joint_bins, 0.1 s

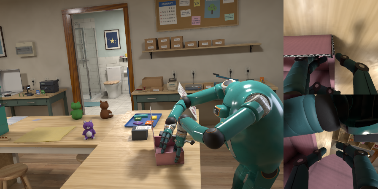R joints 76 35 -76 90 80 -12 -20, 515 151 108, 28 89 -36, -12 40 91, 24, tips 0 -20 145, 12 21 147, -12 21 147. L joints 68 52 -63 116 61 -86 -16, 441 129 34, 25 -4 -97, 4 100 -3, 21, tips 0 21 145, 12 -18 146, -12 -17 146. Torso joints 477. Base. Camera 523 1587 732, 6 -98 -21, -100 -4 -8

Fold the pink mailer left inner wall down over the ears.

128 128 128 128 128 128 128 123 128 128 128 128 128 128 128 128 128 128 128 128 128 128 128 128 52 128 128 128 128 128 128 128 128 128 128 128 128 128
